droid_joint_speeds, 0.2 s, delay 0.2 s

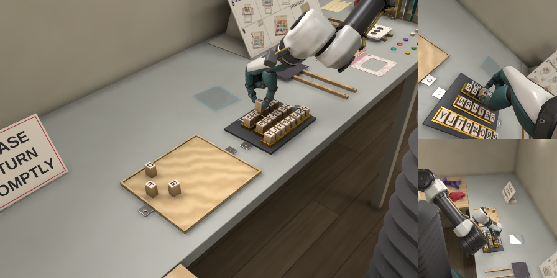R joints -45 49 117 -4 -71 106, 216 -481 65, 0 0 -100, 37 -93 0, 6, tips 15 32 124, 16 62 125, 6 45 63, -10 42 56, -22 41 51. Torso joints 456. Base. Camera 662 259 604, -31 -74 -60, -91 41 -3

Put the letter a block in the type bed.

[0.00, 0.00, 0.00, 0.00, 0.00, 0.00, 1.00, 0.000, 0.000, 0.000, 0.000, 0.000, 0.000, 0.000, 0.000, 0.000, 0.000, 0.000, 0.000, 0.000, 0.000, 0.000, 0.000, 0.000, 0.000, 0.00]
